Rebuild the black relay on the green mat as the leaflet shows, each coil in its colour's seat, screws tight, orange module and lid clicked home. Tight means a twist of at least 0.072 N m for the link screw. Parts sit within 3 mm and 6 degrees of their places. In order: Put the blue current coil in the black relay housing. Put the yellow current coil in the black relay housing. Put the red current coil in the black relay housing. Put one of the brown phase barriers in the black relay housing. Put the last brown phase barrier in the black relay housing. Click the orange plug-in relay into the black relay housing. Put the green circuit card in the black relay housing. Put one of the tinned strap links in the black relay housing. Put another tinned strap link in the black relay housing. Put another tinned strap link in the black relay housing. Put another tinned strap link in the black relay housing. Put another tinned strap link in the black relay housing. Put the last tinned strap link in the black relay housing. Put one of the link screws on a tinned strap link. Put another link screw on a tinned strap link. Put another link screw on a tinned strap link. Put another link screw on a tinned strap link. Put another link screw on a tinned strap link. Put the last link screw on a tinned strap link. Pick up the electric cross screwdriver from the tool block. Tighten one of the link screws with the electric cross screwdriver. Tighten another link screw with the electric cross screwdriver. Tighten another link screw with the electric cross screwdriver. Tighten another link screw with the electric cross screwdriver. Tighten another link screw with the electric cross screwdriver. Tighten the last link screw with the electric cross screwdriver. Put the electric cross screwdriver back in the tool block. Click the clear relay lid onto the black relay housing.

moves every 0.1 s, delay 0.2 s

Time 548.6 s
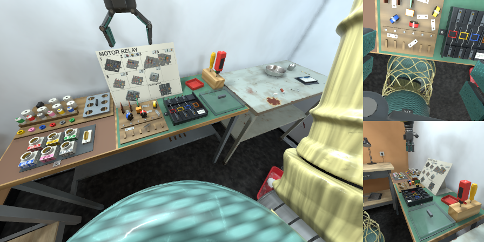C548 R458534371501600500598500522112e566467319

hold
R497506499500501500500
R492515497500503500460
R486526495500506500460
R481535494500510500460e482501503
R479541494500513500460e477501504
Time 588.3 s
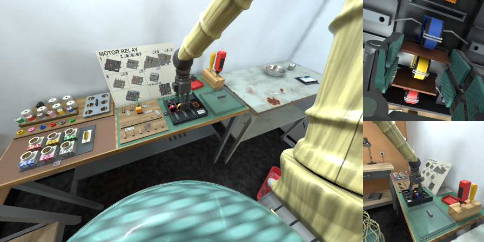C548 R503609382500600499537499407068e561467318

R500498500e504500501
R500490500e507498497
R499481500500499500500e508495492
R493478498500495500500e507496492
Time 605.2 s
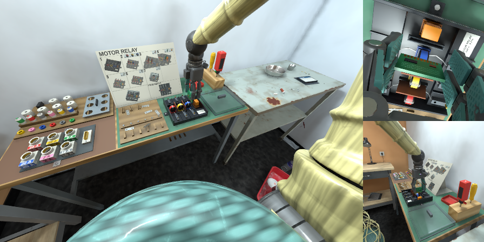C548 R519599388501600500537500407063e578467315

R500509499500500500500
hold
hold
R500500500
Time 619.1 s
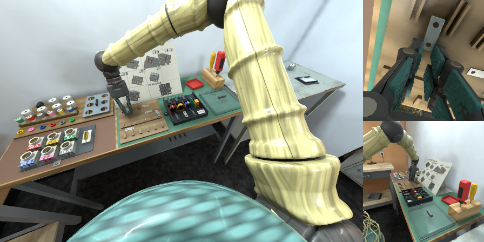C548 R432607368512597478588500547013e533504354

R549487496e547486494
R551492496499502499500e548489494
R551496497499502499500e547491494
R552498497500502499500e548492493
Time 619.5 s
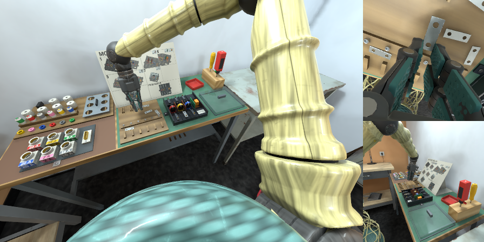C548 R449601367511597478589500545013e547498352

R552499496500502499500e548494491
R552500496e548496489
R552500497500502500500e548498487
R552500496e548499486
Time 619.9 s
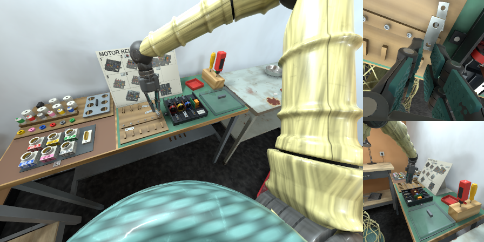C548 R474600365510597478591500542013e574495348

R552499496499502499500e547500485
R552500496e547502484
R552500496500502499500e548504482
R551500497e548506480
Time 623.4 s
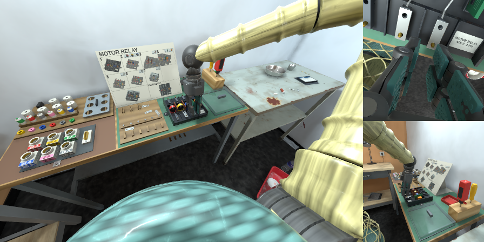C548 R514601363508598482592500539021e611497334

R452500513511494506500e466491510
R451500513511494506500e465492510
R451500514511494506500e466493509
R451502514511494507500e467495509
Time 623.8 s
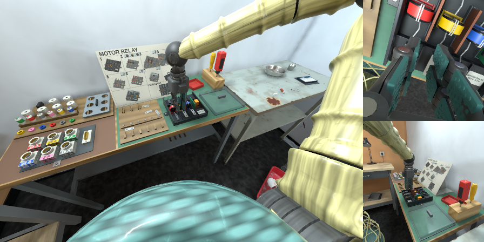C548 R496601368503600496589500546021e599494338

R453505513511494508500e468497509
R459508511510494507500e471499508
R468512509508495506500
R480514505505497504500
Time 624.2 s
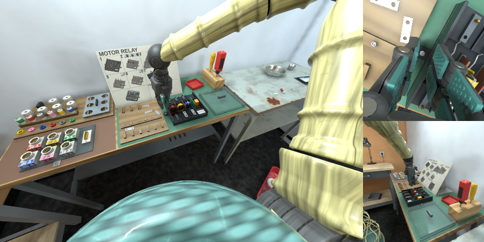C548 R473602375492599513584499555021e581491343

R491513502
R497507501
R500502500501500501500
hold
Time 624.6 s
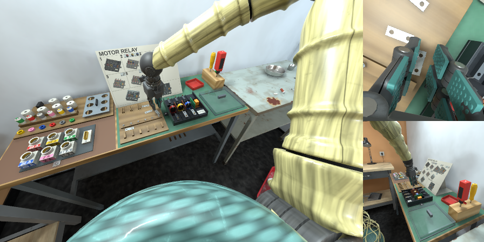C548 R466607377488598518582499557021e575492345

hold
R498508502
R497515503501500500500
R498515502e494505506
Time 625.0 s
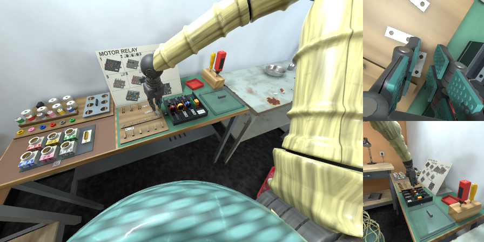C548 R466608377487597519582500557021e575492345

R499509500
R500506500
R500504500
hold
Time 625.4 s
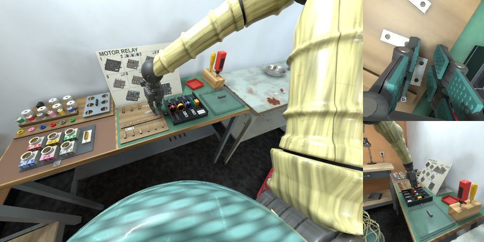C548 R465613378487597520582499558021e572493347

hold
R500501500500500501480
hold
hold
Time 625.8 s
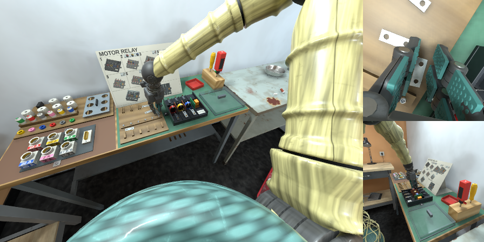C548 R465614378487597520582499558020e573494347

hold
hold
hold
R499496500
R500490500
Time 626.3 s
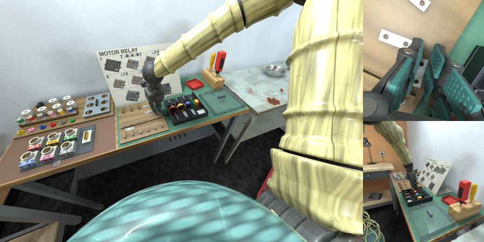C548 R465614378486597520582500558013e573494347

R504480503500502500500
R510474508500505500500e515493491
R521475518500507499500e524497492
R531481528500508500500e529501493
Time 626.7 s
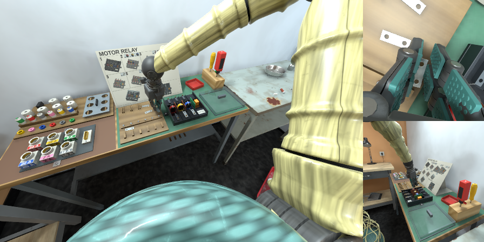C548 R467606380487597521584500555013e577491344

R537489533500509500500e531505494
R539494534500509500500
R535499530500508499500
R529502525500507499500
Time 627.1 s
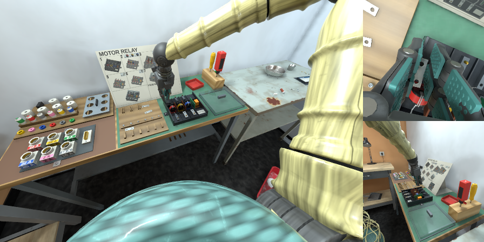C548 R482601393489597521590500544013e590493341

R519506517500505499500e510506502
R510508510
R504506504
hold
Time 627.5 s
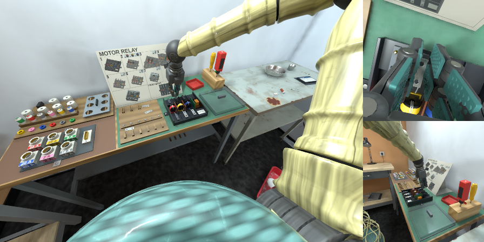C548 R492603401491597522593500537013e595496342

hold
hold
R500503500500501500500
R501504500
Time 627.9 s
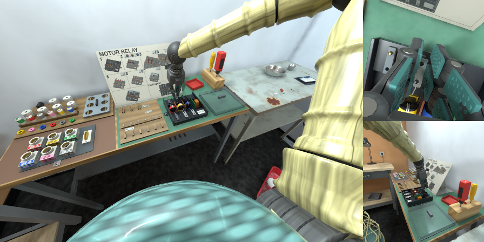C548 R492604401492597522593500537013e595496342

R500506500
R500507500
R499507500
R500506500
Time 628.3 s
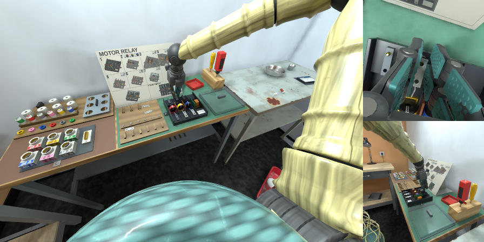C548 R492606401492597522593500536013e594496342

R500503499
hold
hold
R500501500500500501510
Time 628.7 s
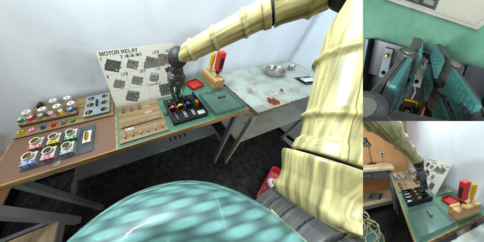C548 R492608401492597522593500536013e594496343

R500501500501500501507
hold
hold
R499499500
R500495500
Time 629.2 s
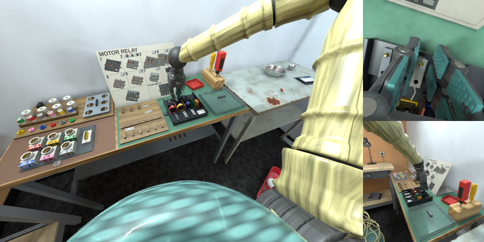C548 R492608401491597523593500536021e594496343

R499490498499500500500
R493486492498501499500e498497498
R485484485496501498529
R475488475493501497500
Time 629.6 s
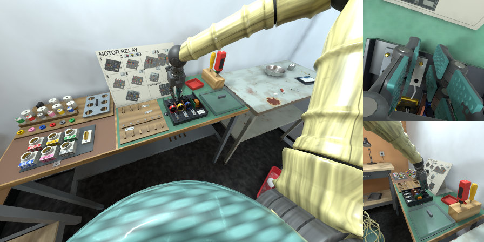C548 R492606401491597522593500536021e594496342

R469494467491501496500e472493505
R466499462489501496500e468497508
R465500462489501496500e466499509
R465501461489501496500e465500509
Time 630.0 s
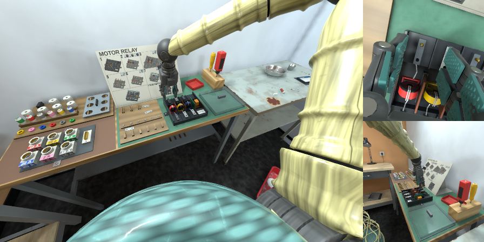C548 R481601389496599512594499534050e583492343

R464500461489501496500e465502509
R464500461488501496500e465504509
R465501462488502496500e465505509
R465501462488502497500e465506509
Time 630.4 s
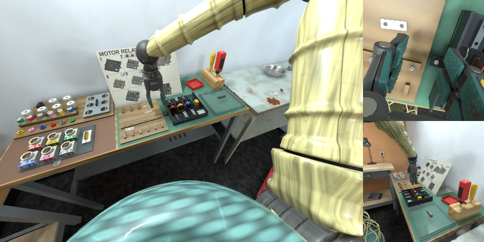C548 R465601372503600496594499533050e567492347

R465500461488501497500e465508509
R465502462488501497500e465511509
R466505464489501497500e465513508
R470509468490501497500e468514508
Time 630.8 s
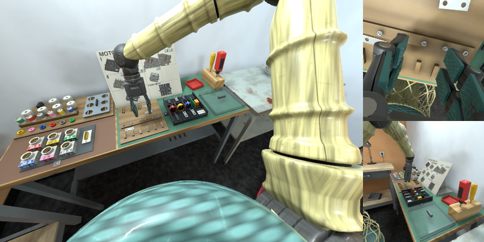C548 R452601357507598480595499531050e556494349

R476512474492501498500e473514508
R486514484495501499500e483512508
R494513493
R498508498499500500500
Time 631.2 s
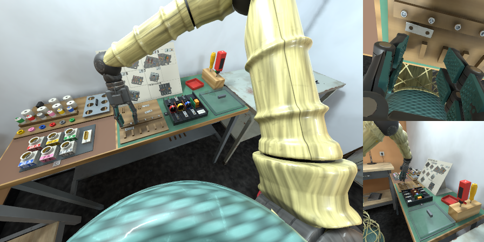C548 R439604344512594467595499530050e542499352

R499503499499500500500
hold
hold
R501506500
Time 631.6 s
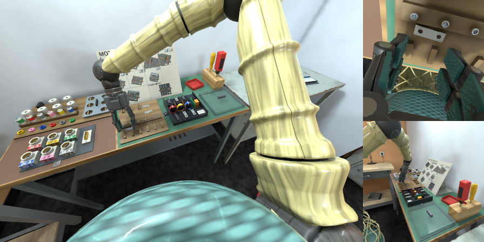C548 R438608342512593464595499530050e539502354

R500512500
R500512500
R500509500
R500506499500500501500
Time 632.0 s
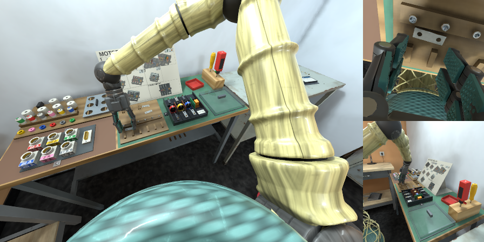C548 R438611342512593464595499530050e538503355

R500504499
hold
R500501500500500500460
R500501500500500500460
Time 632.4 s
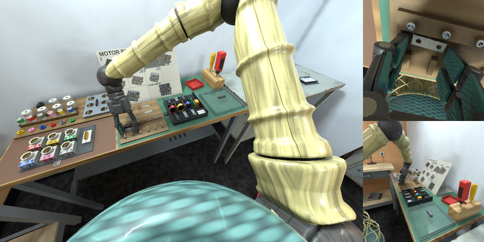C548 R438613341511593464595500530050e538504355

R500501500500500500460
R500502499499500500490
R500502499499500500490
R500502499500500500490
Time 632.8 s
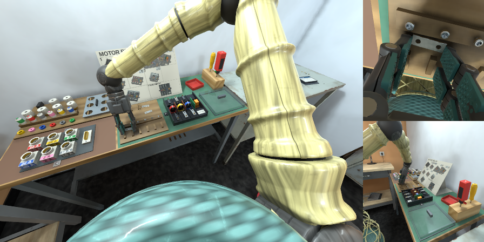C548 R438613342511593465596499530041e537504355

hold
hold
hold
hold
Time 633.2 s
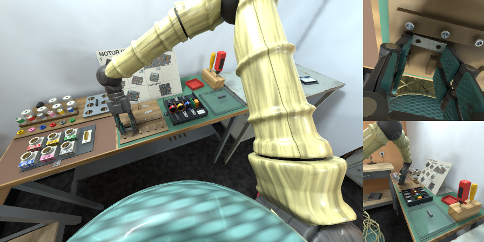C548 R438613342511593465596499530041e537503355

R500497500e503503502
R501491500
R506485502499505500500
R511482503500510500500
R517485505500515500500
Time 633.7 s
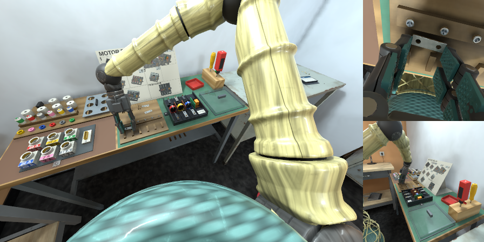C548 R439610342511593464596500527041e540502354

R521489506500517500500e532489494
R523493507500518500500
R523495507500518500500
R523496507500519500500
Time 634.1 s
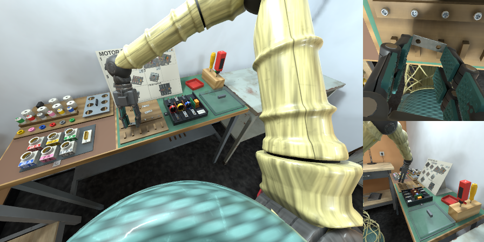C548 R447605344501593463600500503041e553497351

R523497507500519500500
R523497507500518500500e531491490
R523497507500518500500e530492490
R523497508500518500500e529490487
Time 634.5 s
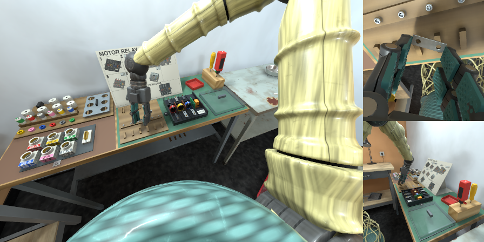C548 R456603347492593464598500478041e563493348

R523497507500518500500e527489485
R523497507500518499500e526489484
R524497508500519499500
R524497508500519500500
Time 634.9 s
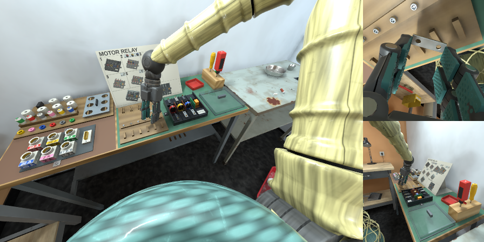C548 R467602351481593468586500449041e578488341

R523496507500518500500
R523497507500518499500
R523497507500518499500e519489480
R523497508501518499500e520490480
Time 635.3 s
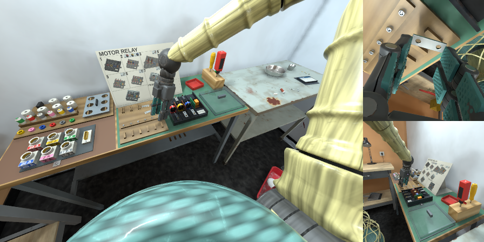C548 R476601354474593473571500429041e586484334

R524498508501518500500e517489479
R521500507500516500500e512489480
R518501505500514499500e508491483
R514505504500511499500e504494489
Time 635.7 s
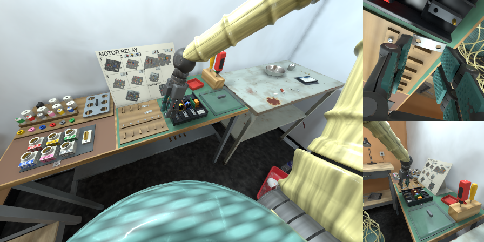C548 R488600357467593482547500412041e596479324

R510507503500507500500
R506506502
hold
R500500500
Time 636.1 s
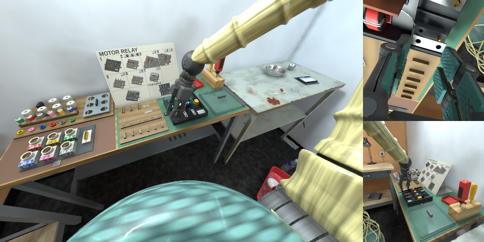C548 R492603359466593486537500407041e598477321

hold
hold
R499502499
R499504499500500499500
